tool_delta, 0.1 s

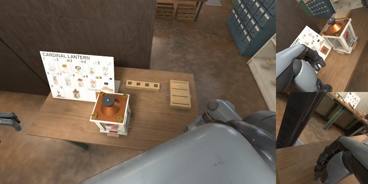R 281 695 170, -1 100 -1, -88 -1 -48, 16, tips 17 27 124, 25 60 125, 6 60 125, -13 40 61. L -434 426 110, 0 100 -1, -60 -1 -80, 45, tips 17 -16 123, 26 -77 125, 6 -77 125, -13 -40 66. Base. Head -23 57. Camera 1594, 0 84 54, 100 0 0

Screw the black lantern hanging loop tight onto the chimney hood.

R474528457500500482485t501515496i500494499m500493497r500500498 L500500500t500500500i501500500m500500500r500500500 B500500500
